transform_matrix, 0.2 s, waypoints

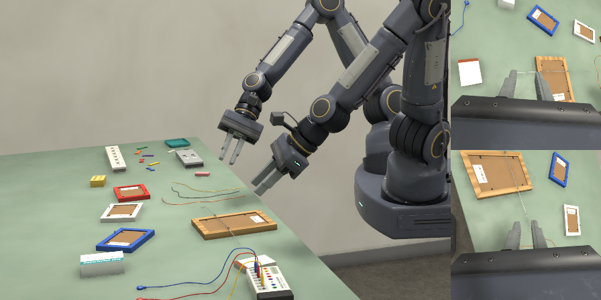R 516 -12 133, 39 55 -74, 88 2 48, 19. L 439 310 143, 71 -8 -70, 13 -96 25, 32. Camera 447 1918 582, 4 -98 -22, -100 -3 -5
right matrix: -0.274 0.879 0.390 0.516 0.837 0.019 0.547 -0.012 0.473 0.477 -0.741 0.133; gripper: 0.019
left matrix: 0.689 0.133 0.712 0.439 0.268 -0.960 -0.079 0.310 0.673 0.246 -0.697 0.143; gripper: 0.032

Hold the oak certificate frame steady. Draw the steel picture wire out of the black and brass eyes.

right matrix: -0.298 0.868 0.398 0.536 0.898 0.113 0.426 0.007 0.324 0.484 -0.813 0.111
left matrix: 0.763 0.181 0.620 0.453 0.295 -0.952 -0.085 0.277 0.575 0.248 -0.780 0.119
